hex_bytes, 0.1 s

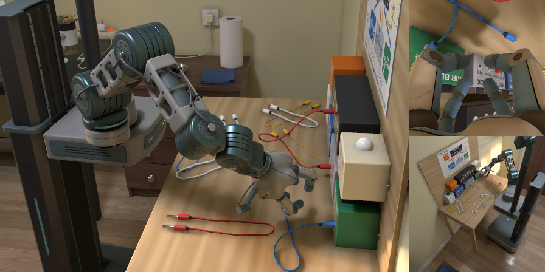R 179 677 994, 55 71 44, -5 -49 87, 37, tips 0 -28 158, 28 0 158, 0 28 157, -29 0 158. Base. Camera 1551, -2 47 88, 100 5 0

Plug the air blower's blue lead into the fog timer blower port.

82285280F7888D96F8C40800800800800800800800800800800800800800800800
